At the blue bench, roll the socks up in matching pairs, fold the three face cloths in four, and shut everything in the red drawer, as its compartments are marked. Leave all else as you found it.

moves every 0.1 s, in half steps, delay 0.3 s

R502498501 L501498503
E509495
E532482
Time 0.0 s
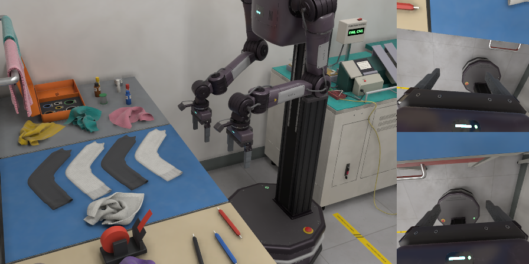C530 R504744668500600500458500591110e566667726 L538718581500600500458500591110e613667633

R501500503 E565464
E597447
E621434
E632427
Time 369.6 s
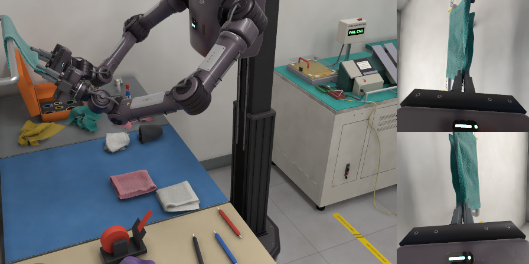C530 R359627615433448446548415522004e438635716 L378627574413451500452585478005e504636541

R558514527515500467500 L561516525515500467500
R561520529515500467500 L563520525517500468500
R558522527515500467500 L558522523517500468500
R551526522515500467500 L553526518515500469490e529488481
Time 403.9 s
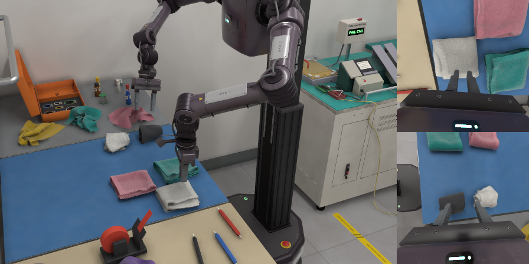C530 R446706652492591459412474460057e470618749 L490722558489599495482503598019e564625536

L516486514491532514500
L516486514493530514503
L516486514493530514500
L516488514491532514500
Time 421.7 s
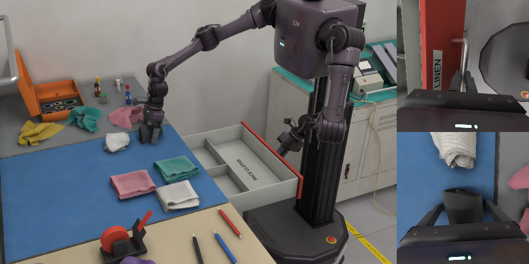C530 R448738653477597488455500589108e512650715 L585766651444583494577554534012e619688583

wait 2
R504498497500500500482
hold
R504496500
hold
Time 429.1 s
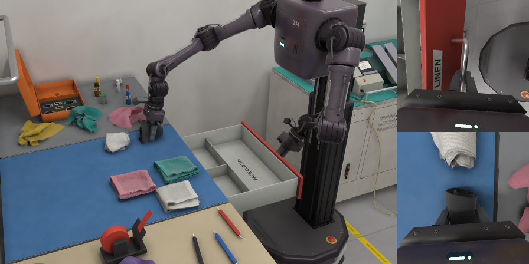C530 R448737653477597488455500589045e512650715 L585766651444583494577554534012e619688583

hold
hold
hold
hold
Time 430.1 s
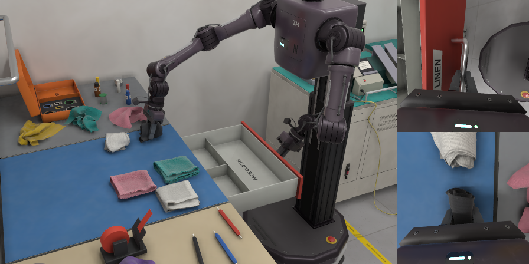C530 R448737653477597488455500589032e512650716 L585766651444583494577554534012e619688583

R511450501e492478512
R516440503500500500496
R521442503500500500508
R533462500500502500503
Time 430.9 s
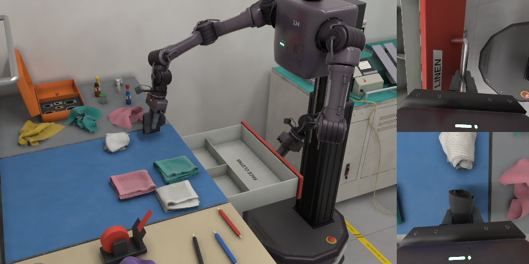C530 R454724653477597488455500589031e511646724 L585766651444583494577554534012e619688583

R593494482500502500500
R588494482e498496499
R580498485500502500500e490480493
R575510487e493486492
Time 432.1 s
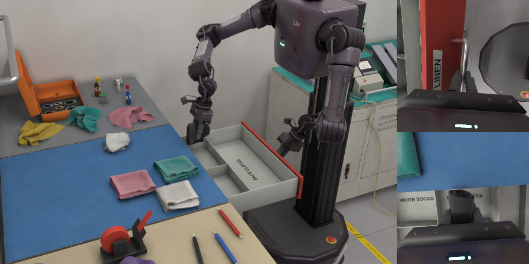C530 R499734645477597489458500591035e514652725 L585766651444583494577554534012e619688583

hold
hold
hold
R502498501
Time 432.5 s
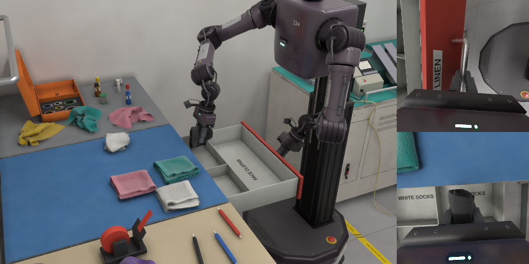C530 R501736644477597489458500591035e515654725 L585766651444583494577554534012e619688583

hold
R502498501
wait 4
R502522501
R503550499
R503566499
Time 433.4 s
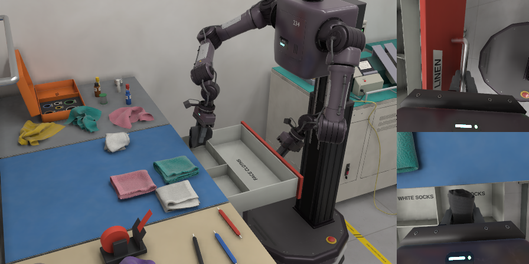C530 R501737644477597489458500591035e515654725 L585766651444583494577554534012e619688583

R503572499
R504570500e510518487
R502562501e507514486
R498550504
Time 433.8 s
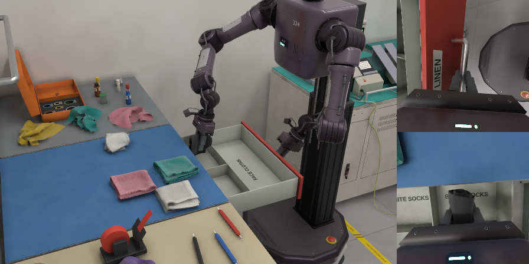C530 R501751644477597489458500591035e517658724 L585766651444583494577554534012e619688583

R497540507
R493532510
R491528514
R492520512
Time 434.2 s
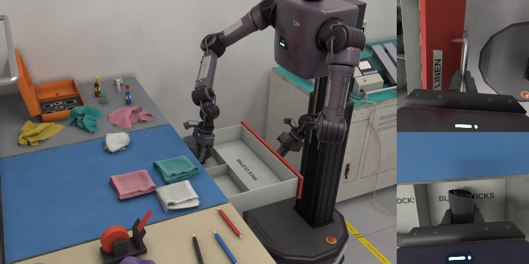C530 R500763645477597489458500591035e519661722 L585766651444583494577554534012e619688583

R496512509
R499506506499500502497
R501502503499500502509
hold
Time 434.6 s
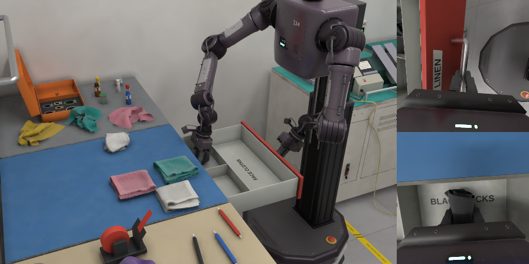C530 R498768647477597489458500591035e520663722 L585766651444583494577554534012e619688583

hold
hold
hold
hold
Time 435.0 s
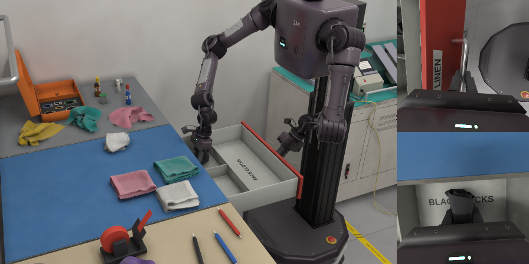C530 R498768648476596488458501591034e520663722 L585766651444583494577554534012e619688583

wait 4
R502498501502500501524
hold
R503500499500500500500
hold
hold
hold
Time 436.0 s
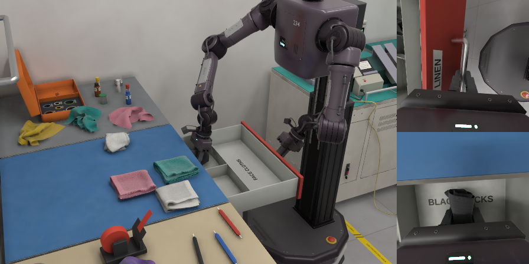C530 R498768648476597489458500591034e520663722 L585766651444583495577554534012e619688583

R503496499500500500523
hold
hold
R502498501
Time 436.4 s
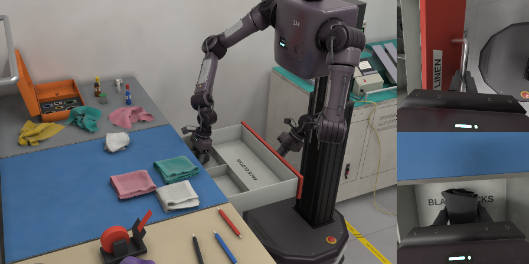C530 R498769648476597489458500591072e520663722 L585766651444583495577554534012e619688583

R502498501500500500523
hold
hold
hold
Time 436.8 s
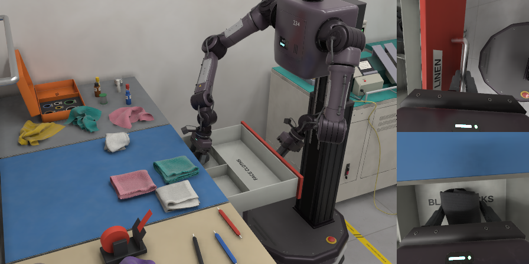C530 R498768648477597489458500591095e520663722 L585766651444583495577554534012e619688583

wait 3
R504488500
R508476502
R509460504
R512444508e490478517
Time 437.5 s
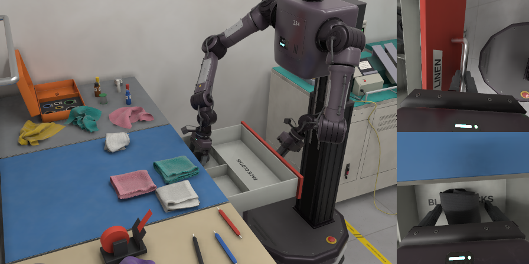C530 R498768648477597489458500591104e520663722 L585766651444583495577554534012e619688583

R514430507e487474518
R514424507e489476519
R514422504e489478515
R510422502500500500503
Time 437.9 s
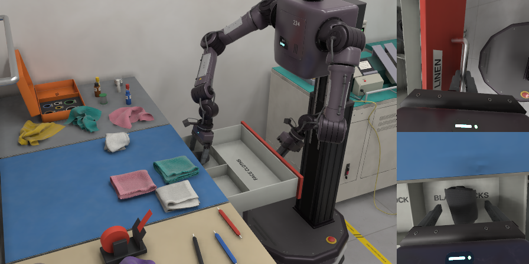C530 R500756649477597489458500591104e518658727 L585766651444583495577554534012e619688583

R501418503500498504500
R494416504498496508504
R492422503496496509500
R492436503496496509500
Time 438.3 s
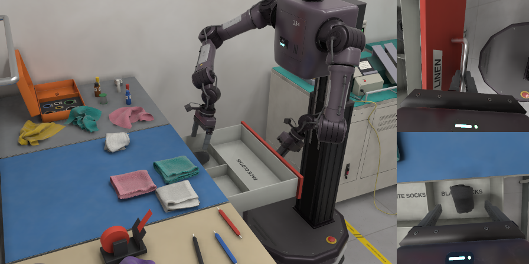C530 R501739650475596488457500590107e516653731 L585766651444583495577554534012e619688583

R496460500497498507500
hold
hold
R503498499
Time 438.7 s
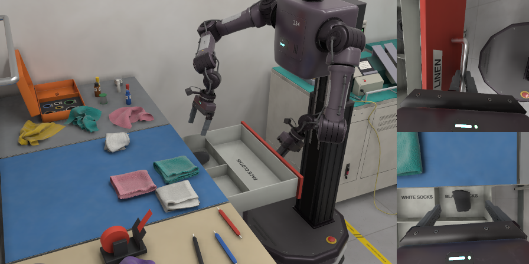C530 R499725651470594484455500589108e515649735 L585766651444583495577554534012e619688583

hold
R491492500499498502500
R463480503497498507500e497482516
R434466504494498513500e497474525
R413458506493496514500e499472526
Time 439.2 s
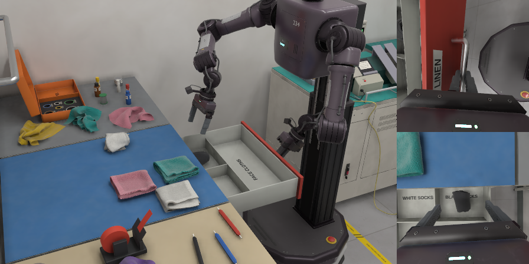C530 R498725650469594484454500589108e515648735 L585766651444583495577554534012e619688583

R403458505493496514500e499476522
R402466501491498514500e499480513
R405474495492498512500
R411488491495498511500
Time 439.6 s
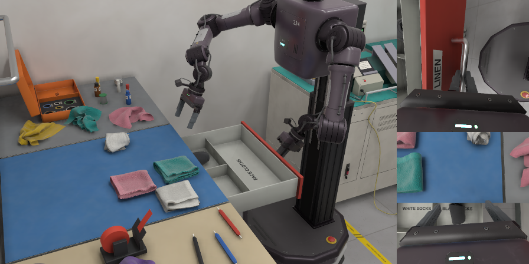C530 R480717652461589479452500588108e515642740 L585766651444583495577554534012e619688583

R414496486495498511500
R415502484496498509500
R415504482496500509500
R418506481494500508500
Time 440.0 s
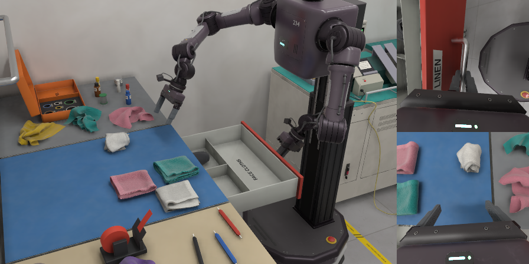C530 R458714650454585474451500587108e514641739 L585766651444583495577554534012e619688583

R423506479494498508500e487502456
R433508477496498509500e489502453
R443512475497500507500e492508447
R452524475e494512438
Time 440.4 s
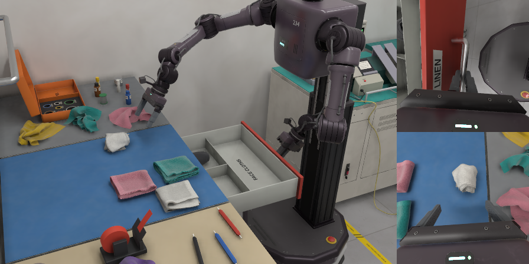C530 R439716646450581470450501587108e511642731 L585766651444583494577554534012e619688583

R456536475499500502500
R457548473
R465552477
R476544480
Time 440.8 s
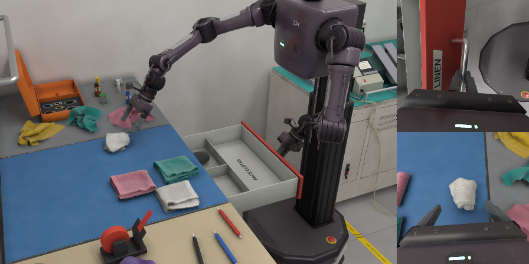C530 R426722641447579469450500586108e510644719 L585766651444583494577554534012e619688583

R483536485
R490536489
R504532495500502500500
R508518502
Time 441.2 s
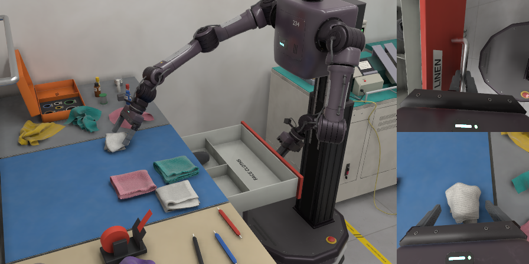C530 R418732636447579469450500586108e512648700 L585766651444583494577554534012e619688583

R499494502
R492482498500500504500e515502467 Le503498495
R491488500497502505500e517508483
R504500500500498500500e515514492
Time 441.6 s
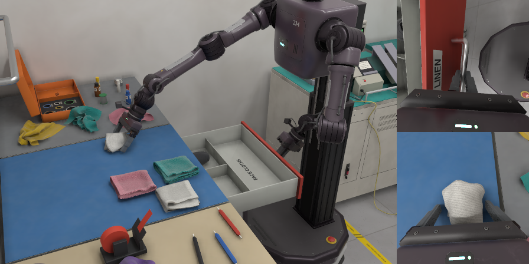C530 R417737635447579469450501587108e517650685 L585766651444583494577554534012e619689583

R515510501e510518498
R516506503e504510502
R514502507504500495500e501506503
Re502504501
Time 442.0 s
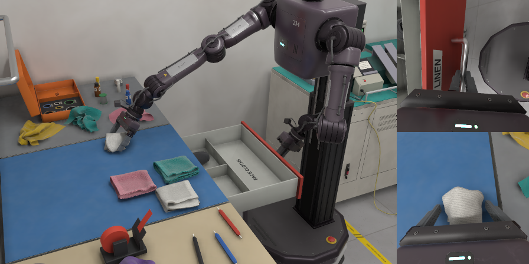C530 R415736634445577468450501587108e519651683 L585766651444583495577554534012e619688583

hold
hold
hold
R509494504499500502484
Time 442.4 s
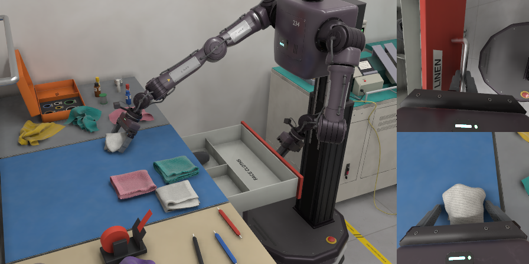C530 R416737634447579469450500587108e519651683 L585766651444583495577554534012e619688583

hold
Re503502499
hold
hold
R507492503500500500500
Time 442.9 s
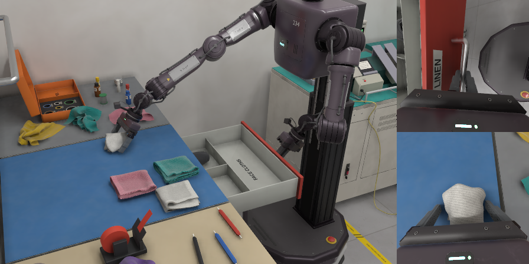C530 R416737634446579469450500587095e519651684 L585766651444583495577554534012e619688583

R507492503500500500482
hold
hold
hold
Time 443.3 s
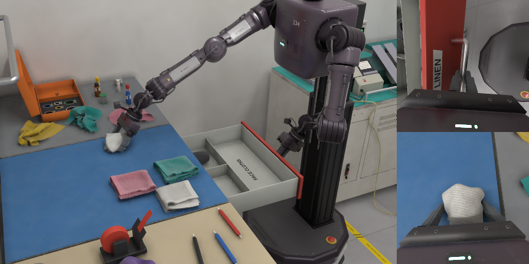C530 R416737635447579469450500587078e519651683 L585766651444583495577554534012e619688583

R510494502500500500490
R510494502500500500490
R510494502500500500490
R509494504500500500490
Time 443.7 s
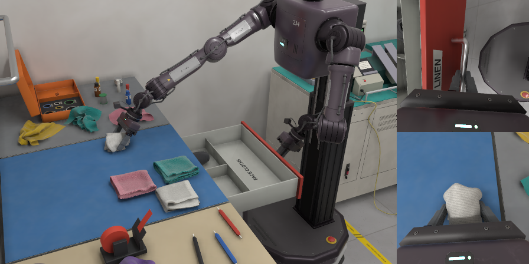C530 R416737635447579469450500587064e519651683 L585766651444583495577554534012e619688583

hold
hold
R508494502500500500490
R508494502500500500490
R510494502500500500490
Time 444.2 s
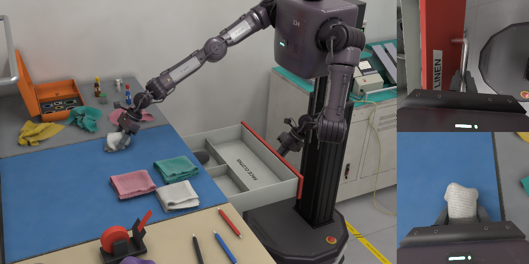C530 R416737635447579469450500587054e519651683 L585766651444583495577554534012e619688583

R510494502499500502490
R510494502499500502490
R510494502500500500495
R509494504500500500503
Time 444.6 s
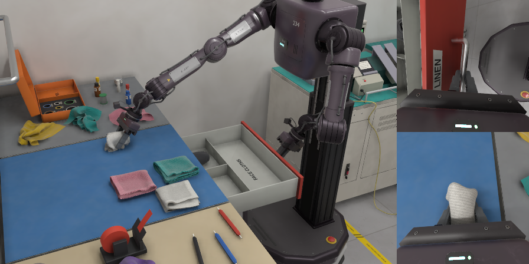C530 R416737635447579469450500587044e519651683 L585766651444583495577554534012e619688583

Re505506498
hold
R510494502
hold
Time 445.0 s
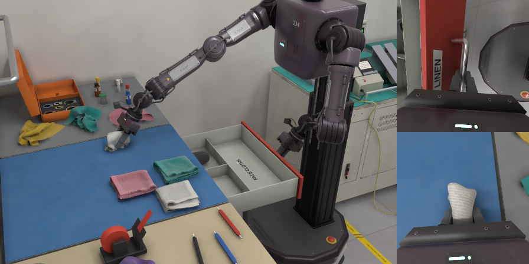C530 R416737635446579469450500587035e519651684 L585766651444583495577554534012e619688583

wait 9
R508496506
R512490512
R520476509
R524462505e458440556
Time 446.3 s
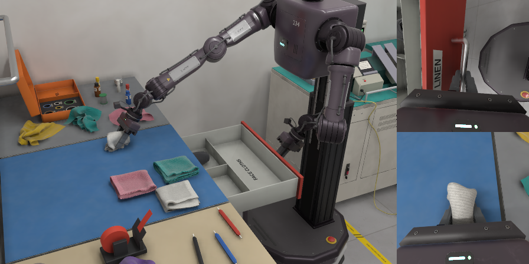C530 R416737635447579469450500587038e519651684 L585766651444583495577554534012e619688583

R527464508e474460550
R535458514e476460561
R546452515e480458570
R554456512500496500500
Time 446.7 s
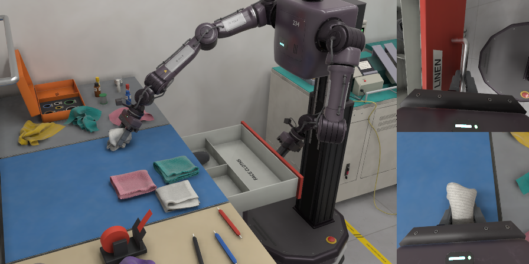C530 R418734636446578469451500587038e510639694 L585766651444583495577554534012e619688583

R561468507500494500500
R572474498
R578476488501496498500
R584478482501494498500
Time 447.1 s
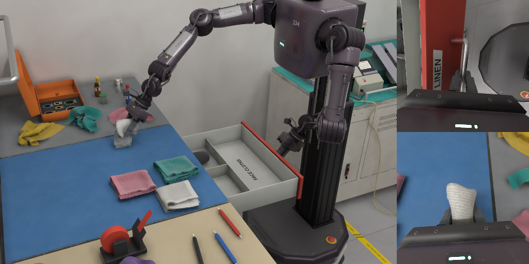C530 R428724639447578468449500586038e506627713 L585766651444583495577554534012e619688583

R590480478500494500500e499480515
R592482475e497482505
R591488472500496500500e500492496
R590492469500494500500e499500493
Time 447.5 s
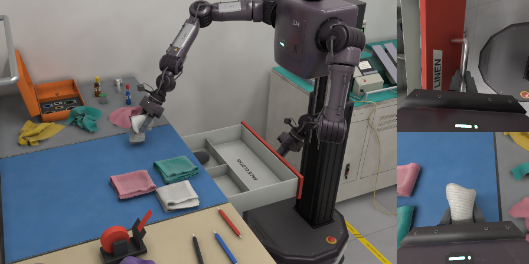C530 R445719637448579467446500584038e506622720 L585766651444583495577554534012e619688583

R586492468500496500500e499502484
R586496468500496500500e498502477
R586500463500496500500e497508470
R590504458500496500500e499516460
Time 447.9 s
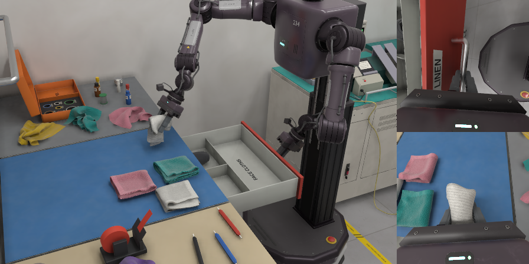C530 R465717630449579465443500582038e506621719 L585766651444583495577554534012e619688583

R589504456500494500500e500514453
R588504453e504518444
R587508450500496500500e507524439
R585510451500494500500e511526439
